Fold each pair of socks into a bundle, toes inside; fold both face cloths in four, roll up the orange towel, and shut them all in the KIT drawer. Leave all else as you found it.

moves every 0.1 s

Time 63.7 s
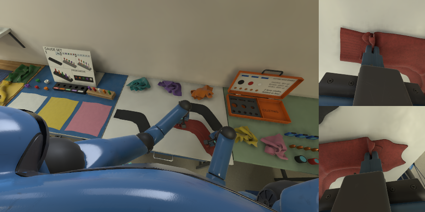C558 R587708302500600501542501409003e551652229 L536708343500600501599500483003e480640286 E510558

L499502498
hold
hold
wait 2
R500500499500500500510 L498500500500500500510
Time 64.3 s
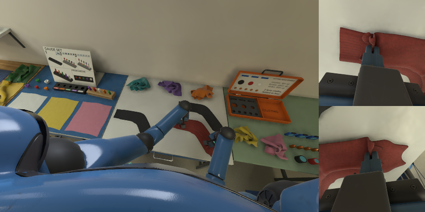C558 R586709301500600500542500409003e551652229 L536708343500600500599500483003e480640286 E510558

R501500498 L497500500
R502500496 L496501501
R502500496500500500514 L496501501500500500518
R501500496 L496500501
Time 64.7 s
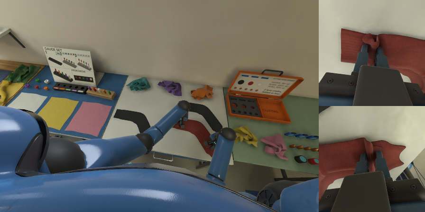C558 R587709300500600500542500409021e551652229 L534708343500600500599500483021e479640286 E510558

R501500496500500500508 L495499501500500500508
R502500495 L495500501
R502500496500500500508 L496500501500500500508
R502500496 L496499501
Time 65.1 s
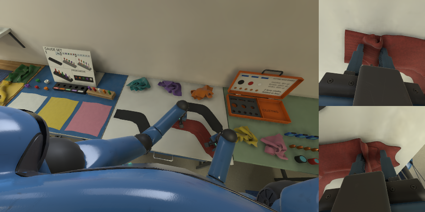C558 R588709298500600500542500409037e550652227 L532708343500600500599500483037e478641285 E510558

R502500496500500500508 L496499500500500500508
R502500496 L496500500
R502500496500500500505 L496500501500500500505
R502500496 L496500501
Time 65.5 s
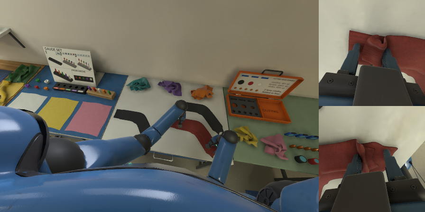C558 R589709296500600501542501409050e549652227 L531708344500600500599500483050e477642285 E510558

R501500497 L497500500
L498500500
hold
hold
hold
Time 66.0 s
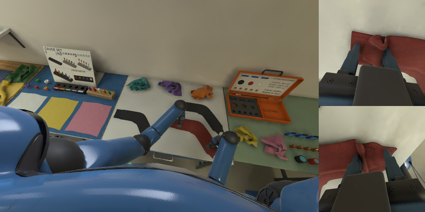C558 R589709296500600501542501409050e549652226 L530708344500600500599500483050e476642285 E510558

R500499500500500500503 L500498500500500500503
R500492499 L499492498
R501485498500500500507 L498485497500500500507
R501479498 L497479497
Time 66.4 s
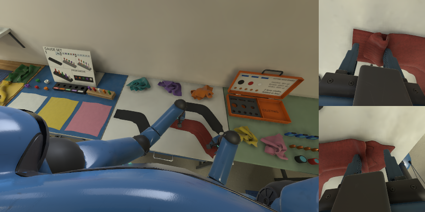C558 R589705295500600501542501409051e549652226 L529705343500600500599500483057e475643284 E510558

R501476498500500500509 L497477496500500500503
R501478498 L497479496
R500483498 L498483497
R500490499 L499490499
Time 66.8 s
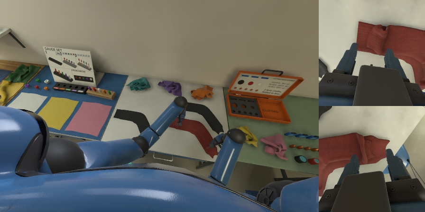C558 R589696295500600501542501409060e549652227 L528696342500600500599500483060e474643282 E510558

hold
hold
R500500500
hold
R500500500 L498499500
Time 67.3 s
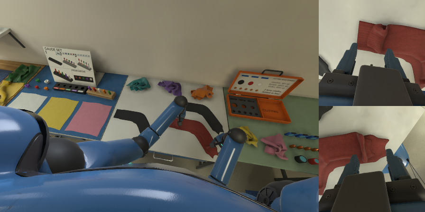C558 R589695294500600501542501409060e549652227 L528695342500600500599500483060e474643282 E510558

R499502501500501500500 L495497500
R498504501500502500500 L489496501501500500500
R497505501501502500503 L485494502502500499500
R497506501501502500500 L482493502503500499500
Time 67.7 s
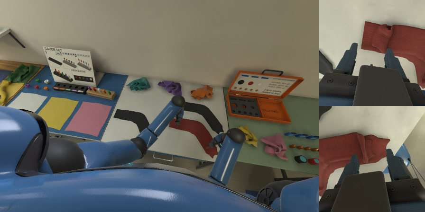C558 R589697295500600501541501409060e549652226 L524694342500600501599500483060e471645281 E510558

R497506501501503501504 L480494502
R497507501501503501500 L480495503502500500500
R498508501501503500505 L480495504503500500500
R498508501501503500500 L480496504503500500500
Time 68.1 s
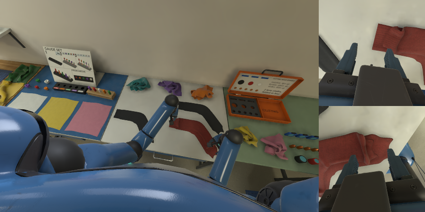C558 R587700295499600502536503407065e549651225 L515691343501600506599500483060e466647278 E510558

R499508501502503500500 L480497503502500500500
R499509500 L480499503501500500500
R499509500501501501500 L480499504501500500500
R500509500 L480499504501500500500
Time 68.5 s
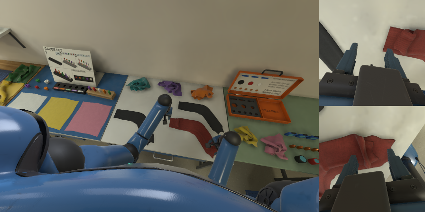C558 R587704296498600504533505406065e548651224 L506690345502600508598500483060e462649275 E510558

R500510500500501500500 L480500504
R500510500 L481500503
R500508500 L483500502
R500506500 L488500502
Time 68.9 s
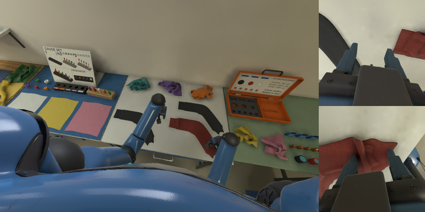C558 R587708296498600504533504406065e548651224 L498690346502600508599500483060e459649273 E510558

R500503500 L493500502
R500501500 L496500501
hold
hold
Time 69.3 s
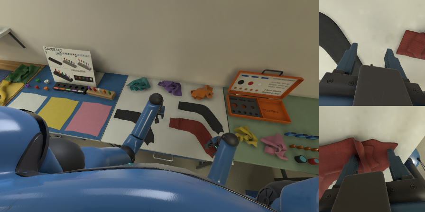C558 R587709296498600504533505406065e548651224 L495690347501600509599500483060e458650273 E510558

hold
R500501501500500500495
R499501502500500500486
R499500504
R499501505500500500477
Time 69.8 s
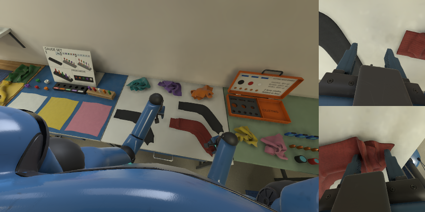C558 R587709297499600504532504406045e548651225 L495690347501600509599500483060e458650273 E510558

R499501505
R498500504500500500490
R498500504
R499501504500500500490
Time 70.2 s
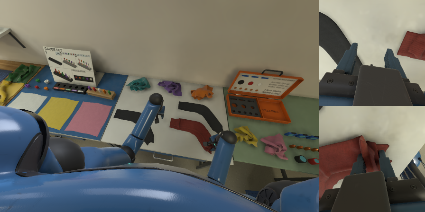C558 R586709299499600504532504406025e549652226 L495690347501600509599500483060e458650273 E510558

R499501504500500500492
R498501504500500500493
R498501505
R499501505500500500490
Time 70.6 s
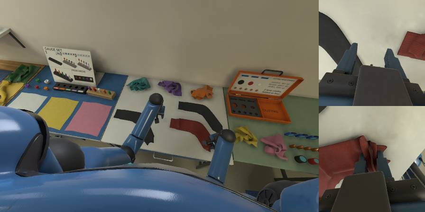C558 R585709301499600504532504406024e550652227 L495690347501600509599500483060e458650273 E510558

R499501504500500500490
R499501504500500500490
R499501504500500500490
R499501503500500500490
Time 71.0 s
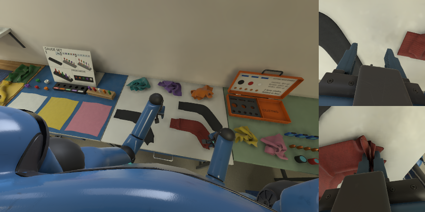C558 R585709302499600504532504405013e551652228 L495690347501600509599500483060e458650273 E510558

R499501501500500500494
R500501500500500500495
hold
R500501500
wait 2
R500499500500499500500
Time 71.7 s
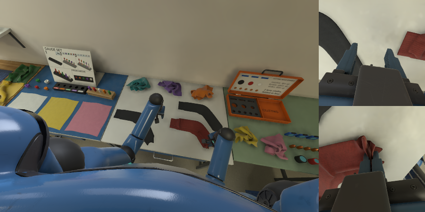C558 R585709303499600504532505405007e551652228 L495690347501600509599500483060e458650273 E510558

R500496500500498500500
R499492501501496499500
R498489502501494499500
R497485503501493499500
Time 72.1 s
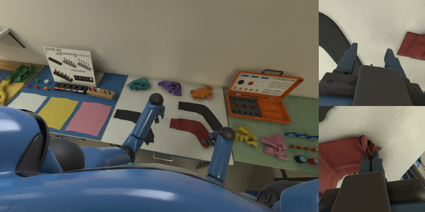C558 R584706303499600505538505408007e551652228 L495690347501600509599500483060e458650273 E510558

R496481505502491498500
R493480506503490498500
R490480508503489498500
R487481511502489498500
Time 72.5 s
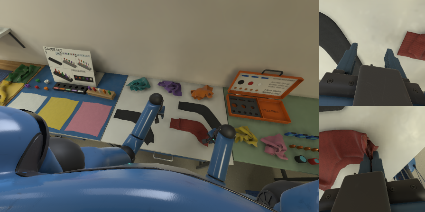C558 R581697306501600509551507414007e551652227 L495690347501600509599500483060e458650273 E510558

R485482514502489498500
R483485515503490498500
R482488516503490499500
R482490516502490499500
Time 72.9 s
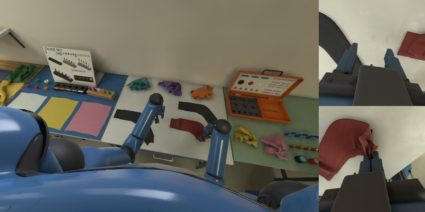C558 R574691312503599513564508424007e553652229 L495690347501600509599500483060e458650273 E510558

R481491517502490499500
R480494517502490499500
R480496517502490498500
R480498517500491499500
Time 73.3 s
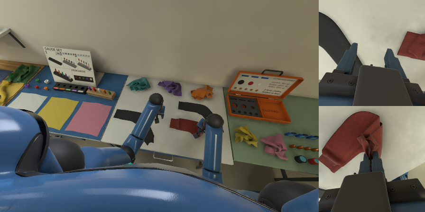C558 R565688320503599516575508435007e554652234 L495690347501600509599500483060e458650273 E510558

R481500517498491499500
R481502517497490499500
R481503517497490500500
R481505517497490500500
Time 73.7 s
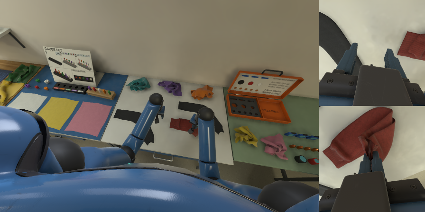C558 R556689328502599513584505446007e554652243 L495690347501600509599500483060e458650273 E510558

R482507516497490500500
R482510515497490500500
R483513515497489500500
R485516513497489500500
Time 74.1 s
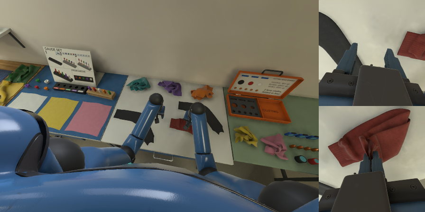C558 R548693335501600508592502460007e553651252 L495690347501600509599500483060e458650273 E510558

R488517510496489500500
R491518507496489500500
R494517506497490501500
R496515504498492501500
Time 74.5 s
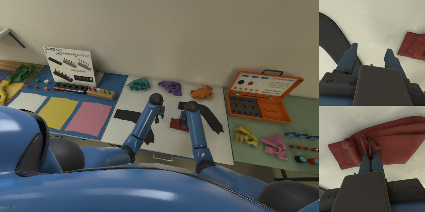C558 R544702338500600502597500475007e552649258 L495690347501600509599500483060e458650273 E510558

R498512502499493500500
R498509500499495500500
R499505500
R500502500500499500500
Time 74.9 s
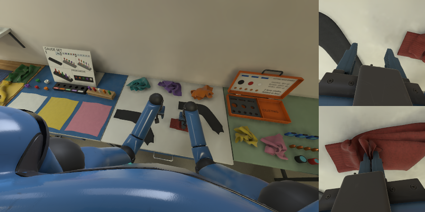C558 R543706339500600500598500482007e552649259 L495690347501600509599500483060e458650273 E510558

R500501500500499500500
hold
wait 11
R500499500
R501498500
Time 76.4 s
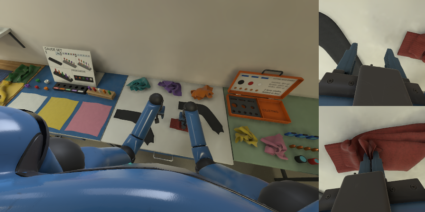C558 R543706339500600500598500483007e552649259 L495690347501600509599500483060e458650273 E510558

R502496499501501500500
R504492497502502500500
R506488494502503500500
R508485492502504500500
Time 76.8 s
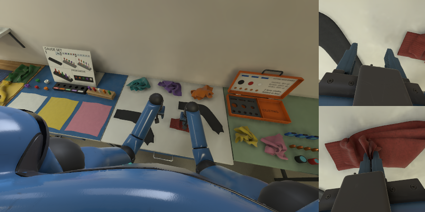C558 R545702338500600502598501480007e552650257 L495690347501600508599500483060e458650273 E510558

R510484492503505499500
R512485490504506499500
R514487489504506500500
R516491487502506500500
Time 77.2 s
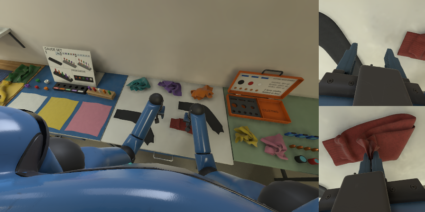C558 R550696333501600508596502471007e554651250 L495690347501600509599500483060e458650273 E510558

R517494485501507500500
R520496483500507500500
R522497482500506500500
R521497483500506500500
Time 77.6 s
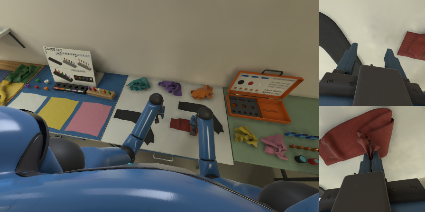C558 R559694326501600509592502462007e555652243 L495690347501600509599500483060e458650273 E510558

R517498484500506500500
R510500490499505500500
R504502498
R498508507498498500500
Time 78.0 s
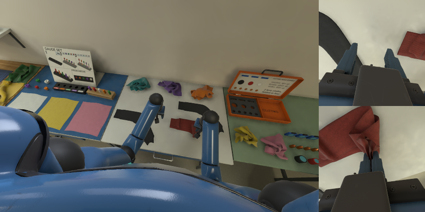C558 R564694322501600508590502455007e555652240 L495690347501600509599500483060e458650273 E510558

R492514514497495500500
R489516517496494500500
R489516517497494501500
R489514516498495501500
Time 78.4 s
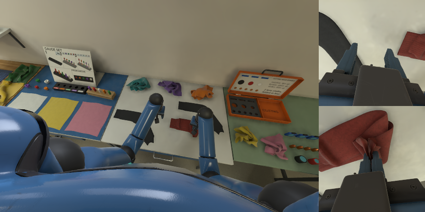C558 R560701329500600503593501463007e555651247 L495690347501600509599500483060e458650273 E510558

R489512513498496500500
R490510511499496500500
R493508508499497501500
R495505506
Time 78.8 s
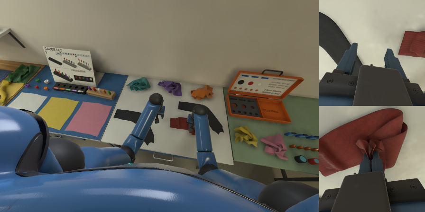C558 R556705334500600500595500468007e555650254 L495690347501600509599500483060e458650273 E510558

R497503504500499500500
hold
R499501500
hold
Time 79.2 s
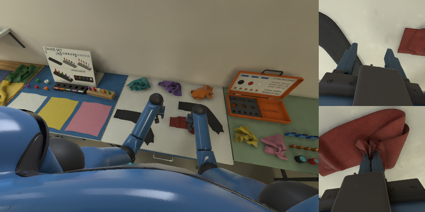C558 R555706335500600500595500469007e554650255 L495690347501600509599500483060e458650273 E510558

hold
R499498501
R498495501501500500500
R496491501502500500500
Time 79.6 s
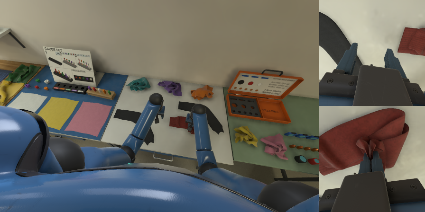C558 R555705335500600501595500469007e554650254 L495690347501600509599500483060e458650273 E510558

R494487501503500500500
R494481502504500499500
R496477501505500499500
R499474499506504500500
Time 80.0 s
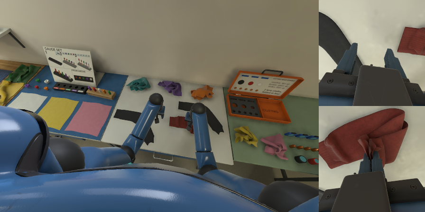C558 R552697336501600507595501469007e554651252 L495690347501600509599500483060e458650273 E510558

R504472497506508500500
R510471494506511500500
R515473490506512501500
R517480486505512501500
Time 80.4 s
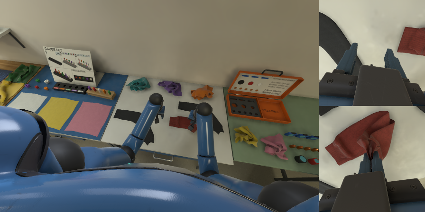C558 R556685333502599517589506455007e554651247 L495690347501600508599500483060e458650273 E510558

R518488484504512501500
R518495482502513501500
R519500480500513502500
R521502477499513503500
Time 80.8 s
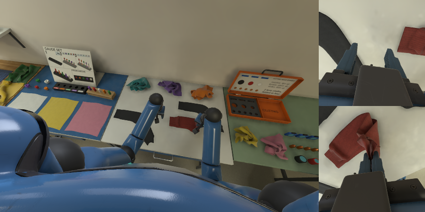C558 R564682325503598520579510439007e555652239 L495690347501600509599500483060e458650273 E510558

R522502476499513503500
R521502477499513502500
R519504478498513502500
R518509480497512502500
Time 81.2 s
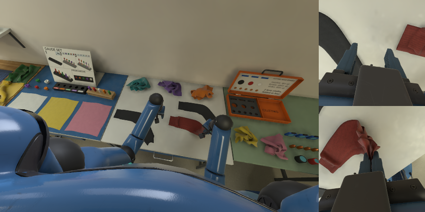C558 R574683315503598517565511425007e553652232 L495690347501600509599500483060e458650273 E510558

R517513481496512502500
R517519482495511502500
R516523483495511502500
R513524485496511501500
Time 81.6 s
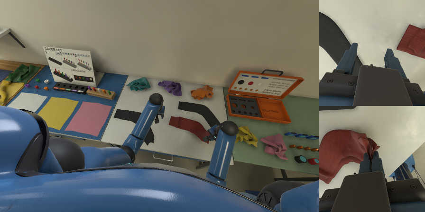C558 R581691307501599510550508414007e552652229 L495690347501600509599500483060e458650273 E510558

R510525487496510501500
R507524489495508501500
R506522491496506501500
R504519494497504500500
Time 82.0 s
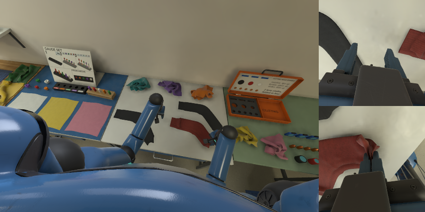C558 R585702302500600504539503408007e551652228 L495690347501600509599500483060e458650273 E510558

R502516496497503500500
R501511498
R501506499499501500500
hold
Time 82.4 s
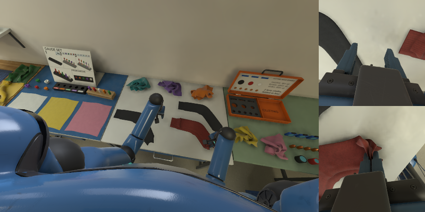C558 R586707301500600501536500407007e551652228 L495690347501600509599500483060e458650273 E510558

hold
hold
R500498500
R499496501500498500500
R499492502501496500500
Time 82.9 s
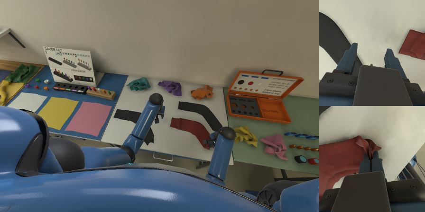C558 R586706301500600500538500407007e551652228 L495690347501600509599500483060e458650273 E510558

R498488503501495500500
R496486505501493500500
R494484508501491499500
R491484511501491499500
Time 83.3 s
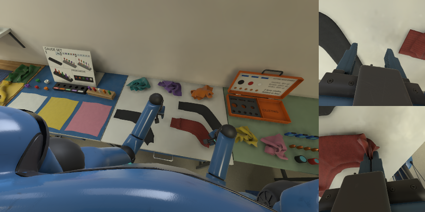C558 R584701303501600502547502412007e552652229 L495690347501600509599500483060e458650273 E510558

R488485514502491500500
R486489515502491500500
R486491515501492500500
R485493516501492500500
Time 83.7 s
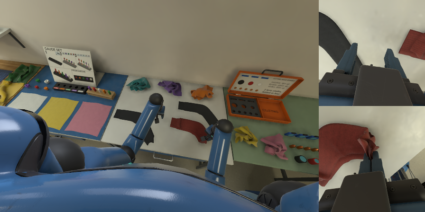C558 R578695310501600505559503419007e553652232 L495690347501600509599500483060e458650273 E510558

R485494517501492499500
R484496517501493499500
R484497518501493500500
R484499517501493500500
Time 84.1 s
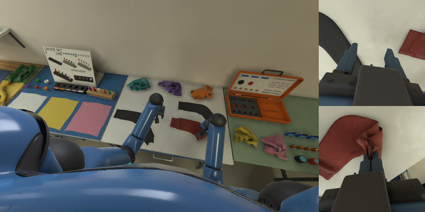C558 R572693316502600506567503425007e555652237 L495690347501600509599500483060e458650273 E510558

R484501517500493500500
R485502517499492500500
R485503517498492500500
R485505516498492500500
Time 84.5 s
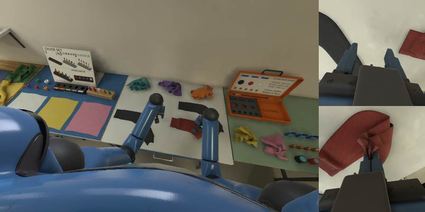C558 R564694325501600505576502435007e555652244 L495690347501600509599500483060e458650273 E510558

R486507516499492501500
R486509515499492501500
R487512514499491500500
R490514511499491500500
